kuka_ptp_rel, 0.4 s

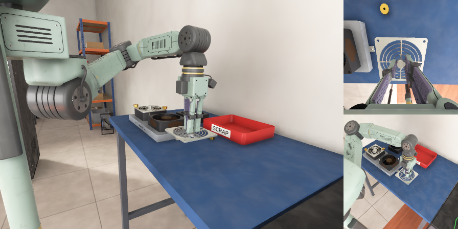R joints -37 109 72 127 64 92 -79, 522 -184 86, -1 1 -100, -25 -97 0, 20. Torso joints 578. Base. Camera 95 -542 255, 68 70 -24, 72 -69 1

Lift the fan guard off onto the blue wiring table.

PTP_REL {A1 0.91, A2 -1.96, A3 6.06, A4 2.62, A5 5.32, A6 -4.04, A7 -1.53}
GRIP(10.3)
